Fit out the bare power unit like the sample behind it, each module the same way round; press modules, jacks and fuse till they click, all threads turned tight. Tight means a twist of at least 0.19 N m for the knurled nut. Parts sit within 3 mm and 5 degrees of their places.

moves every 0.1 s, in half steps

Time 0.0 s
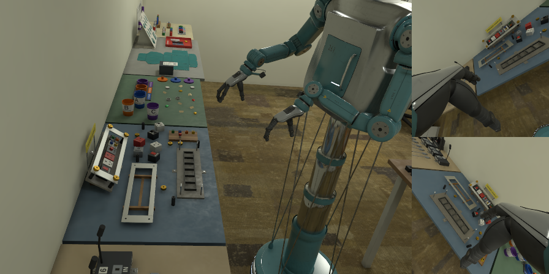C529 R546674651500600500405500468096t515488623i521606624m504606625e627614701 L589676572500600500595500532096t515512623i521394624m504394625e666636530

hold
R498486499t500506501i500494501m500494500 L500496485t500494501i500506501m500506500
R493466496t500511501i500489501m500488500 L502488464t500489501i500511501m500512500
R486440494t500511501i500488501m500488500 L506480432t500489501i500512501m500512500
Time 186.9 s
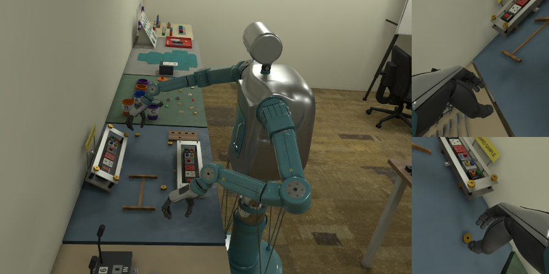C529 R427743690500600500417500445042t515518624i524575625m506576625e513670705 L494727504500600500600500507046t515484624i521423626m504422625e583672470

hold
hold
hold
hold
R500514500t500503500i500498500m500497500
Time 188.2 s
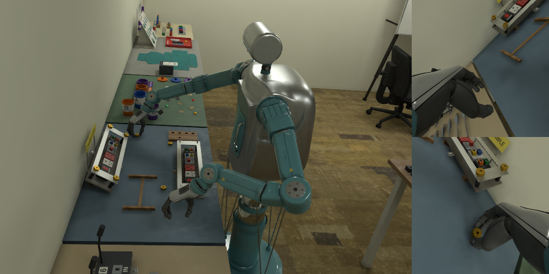C529 R428754690500600500417500445023t515527625i524566625m506564625e510676697 L495727504500600500600500507046t515484624i521423626m504422625e583672470

Rt500505500i500495500m500495500
R500500500t500499500i500495500m500501500
Rt500504499i500499500m500498499
Rt500508498i499499499m500497498
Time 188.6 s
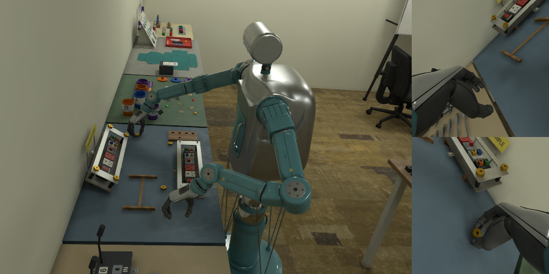C529 R428753690500600500417500445021t515527625i524563626m506563625e510676697 L495727503500600500600500507046t515484624i521423626m504422625e583672470

Rt501510498
Ri499498499
Ri500496499m500496499
Rt500508498i500495499m500495499
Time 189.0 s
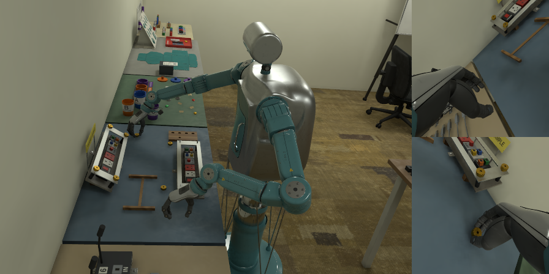C529 R428754690500600500417500445019t516530625i523564625m506563625e510676697 L495727503500600500600500507046t515484624i521423626m504422625e583672470

hold
hold
R500480500500496498500
R502458500500488498500
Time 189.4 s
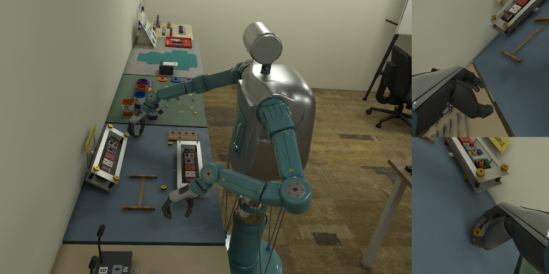C529 R428752690500600500417500444019t516529625i524563625m507562626e510675698 L494727503500600500600500507046t515484624i521423626m504422625e583672470

R512426495500472500500e511460543
R527406486498456502500e518452554
R561414471498444500500t500509498e535456565
R590436455500438500500t500510498m500494498e549466566 L500500500
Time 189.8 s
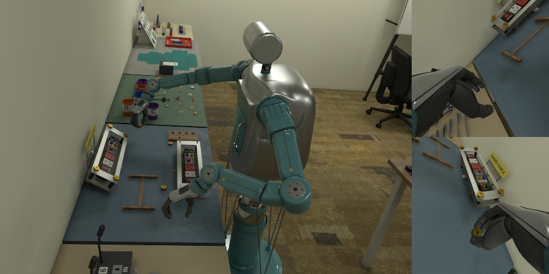C529 R434736687500600500436500423019t516529625i524563625m507562626e515666709 L494727503500600500600500507046t515484624i521423626m504422625e583672471

R613464445500436500500t500511497i499495499e553478559
R619486441498436500500e549486544
R623500440498436498500
R623500440498436498500i499495498m499494497
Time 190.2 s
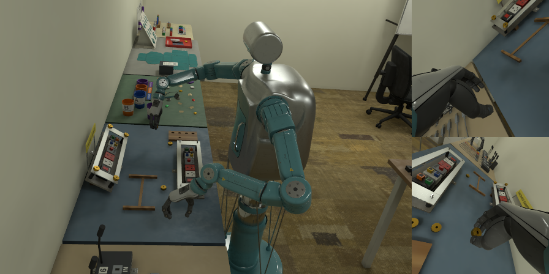C529 R458731675499600500476500403018t516530625i524564626m507562626e525663719 L495727504500600500600500507046t515484624i521423626m504422625e583672471

R621500440498436498500
R615502443498440498500
R600506450498446500500
R582510458498456500500
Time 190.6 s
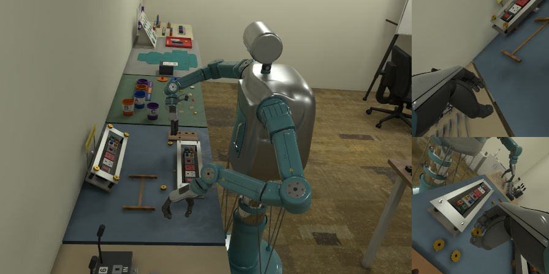C529 R481732663499600500519500402018t516530625i524563625m506562625e530662722 L494727503500600500600500507046t515484624i521423626m504422625e583672471

R552518474500472498500
R525526488500486498500
R508520495
hold
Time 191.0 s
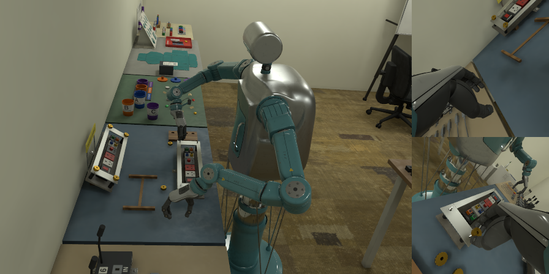C529 R488736660499600499532500405018t516530625i524563625m506562625e530664722 L494727504500600500600500507046t515484624i521423626m504422625e583672471

hold
hold
R500500500
R500502502498500500500
R500504502
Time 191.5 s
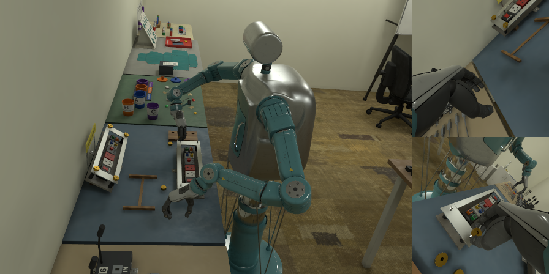C529 R488736660500600499532499405018t516530625i524563625m506562625e531664722 L494727503500600500600500507046t515484624i521423626m504422625e583672471

R500504500
R500506500
R500506500
R500506500
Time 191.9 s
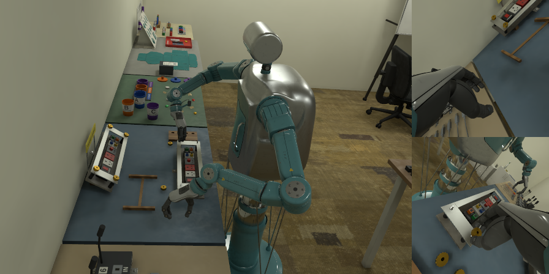C529 R488737660500600498532499405018t516529625i524563625m506562625e531665721 L494727504500600500600500507046t515484624i521423626m504422625e583672471

R500506500
hold
hold
hold
